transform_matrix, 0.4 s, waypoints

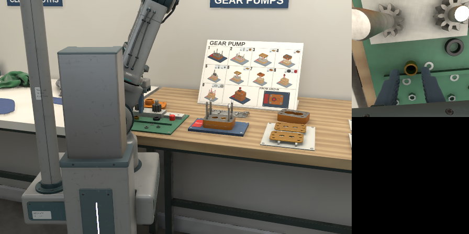R 410 -28 44, 0 0 -100, -30 -95 0, 32. Camera -1068 -212 492, 95 2 -31, 2 -100 -1
matrix: 0.952 -0.305 -0.003 0.410 -0.305 -0.952 -0.002 -0.028 -0.003 0.003 -1.000 0.044; gripper: 0.032

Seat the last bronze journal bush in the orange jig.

matrix: 0.952 -0.306 0.000 0.411 -0.306 -0.952 -0.001 -0.029 0.000 0.001 -1.000 0.022
